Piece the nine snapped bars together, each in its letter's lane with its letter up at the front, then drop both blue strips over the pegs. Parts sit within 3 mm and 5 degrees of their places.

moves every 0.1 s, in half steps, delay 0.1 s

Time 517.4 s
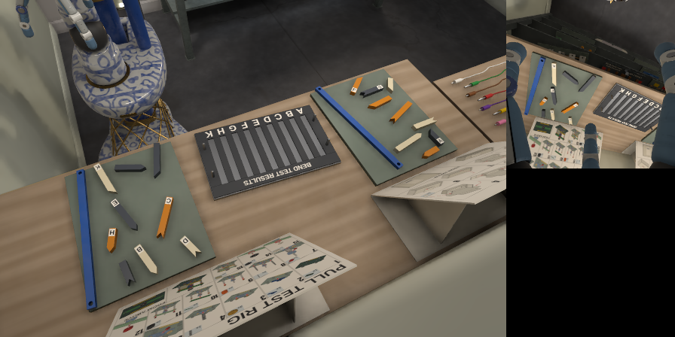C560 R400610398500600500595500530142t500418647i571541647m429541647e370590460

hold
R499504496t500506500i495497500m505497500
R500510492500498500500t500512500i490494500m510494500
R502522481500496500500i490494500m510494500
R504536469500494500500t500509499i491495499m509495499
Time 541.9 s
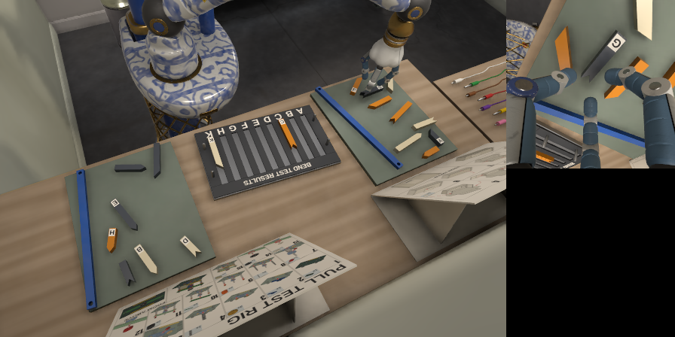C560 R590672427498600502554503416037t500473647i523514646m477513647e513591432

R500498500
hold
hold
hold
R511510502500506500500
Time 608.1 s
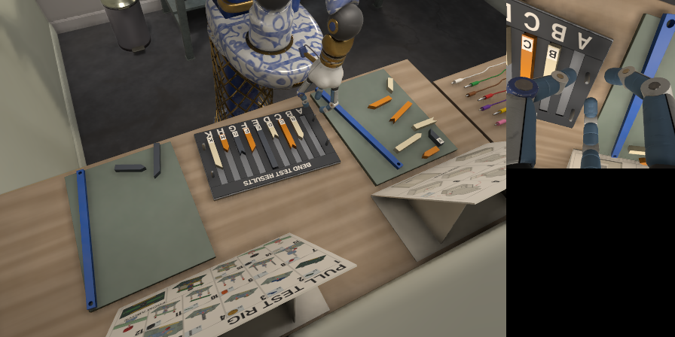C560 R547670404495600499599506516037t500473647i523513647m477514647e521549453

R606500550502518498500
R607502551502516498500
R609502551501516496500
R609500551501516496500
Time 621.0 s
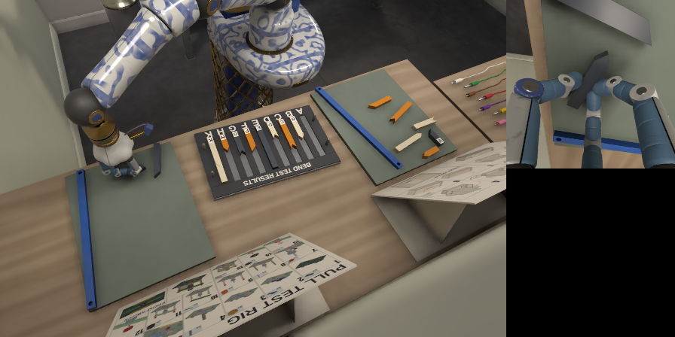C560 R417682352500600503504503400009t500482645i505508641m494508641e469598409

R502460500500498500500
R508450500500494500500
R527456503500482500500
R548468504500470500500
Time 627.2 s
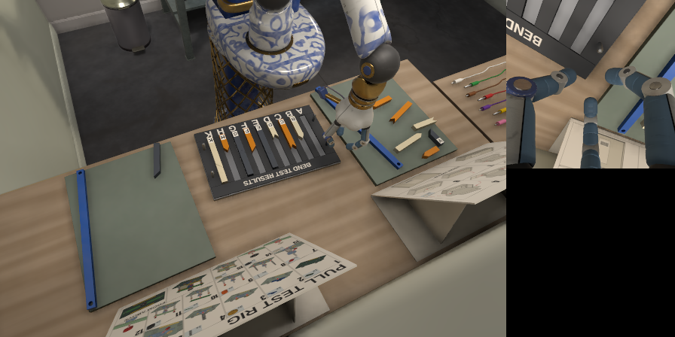C560 R561670370496600498592504540037t500473646i523514647m477513646e525562427

R621500520500496498500
R623500520500494500500
R623500520
R623502520500496498500
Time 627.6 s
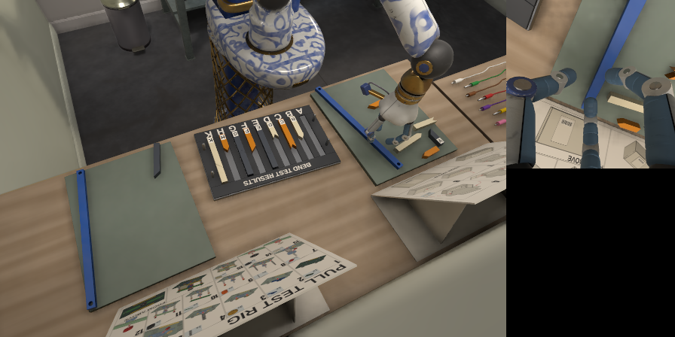C560 R588669375496600499590504543037t500473646i523514647m477513646e538568423

R621502520500494498500
R621502520
R618506518500496498500
R601514516
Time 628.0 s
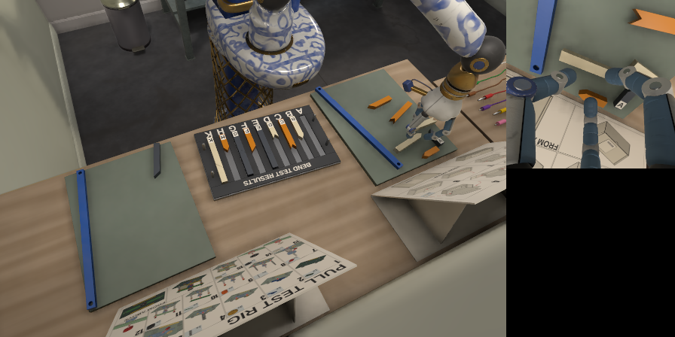C560 R615670379496600499589504546037t500473646i523514647m477513646e554579422

R582520514500496498500
R557520509
R534516505
R513508501
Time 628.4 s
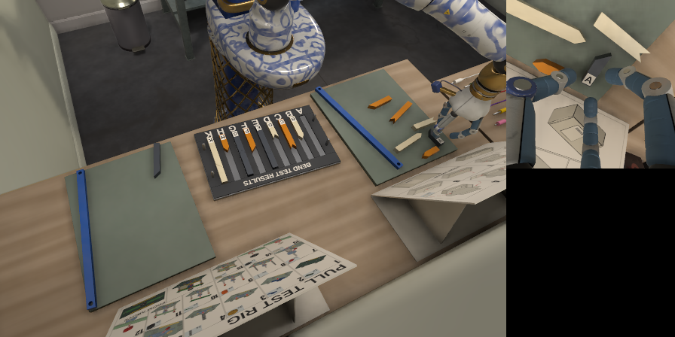C560 R634674382497600499588503548037t500473646i523514647m477513646e568592422

R502502500
hold
hold
R498514498
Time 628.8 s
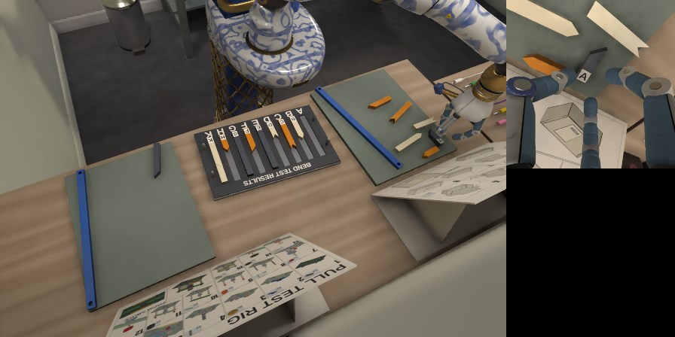C560 R636675383497600499588503548037t500473646i523514647m477513646e569594422

R497526496
R498532498
R498530500
R500520500
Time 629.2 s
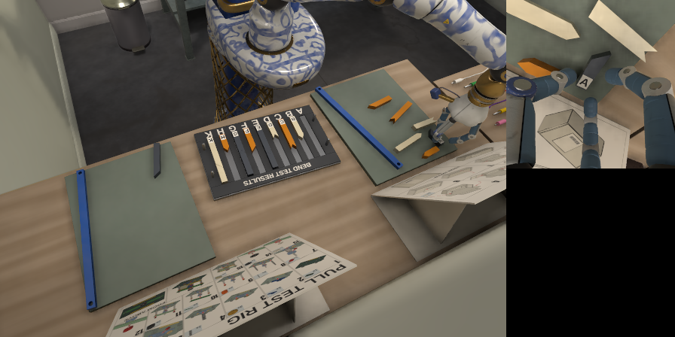C560 R636680382497600499588503548037t500473646i523514647m477513646e569596421

R500512500
R500506500
hold
Ri500499500
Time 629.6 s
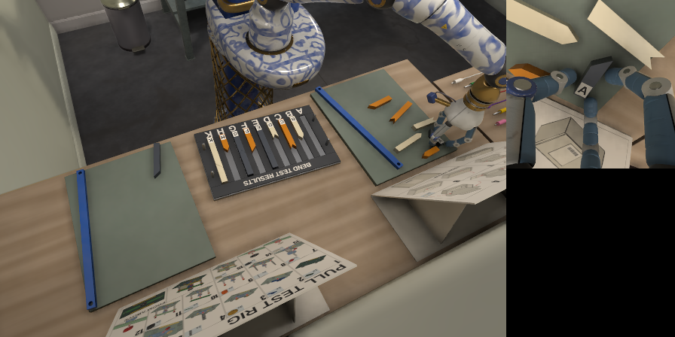C560 R636683382497600499588503548037t500473646i523514647m477513646e570597421

hold
Rt500502500i498498500m502499500
R500500500t500508500i493496500m507496500
R500498500t500511500i490494500m510494500
R500498498t500505498i492495497m506496497
Rt500513494i483490491m516491491
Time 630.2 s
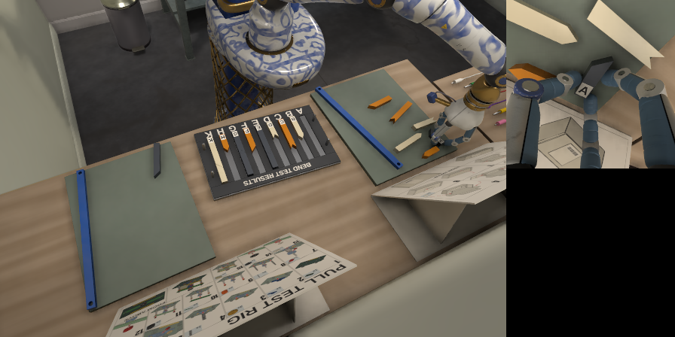C560 R636683382497600499588503548023t500481647i517510647m483510647e570597421

Rt500520489i476486484m524486484
Rt500523488i478486485m523486485
Ri484486487m516486488
R500496500i485486487m515487488
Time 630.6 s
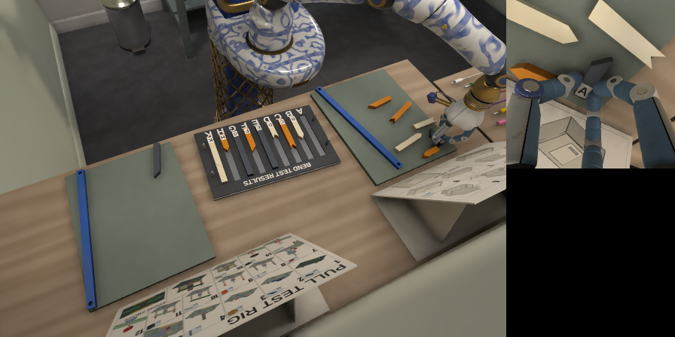C560 R636682382497600499588503548009t500482645i506508641m495508641e570597421

R500486500
R498474500
R498458500
R494450501500506500500
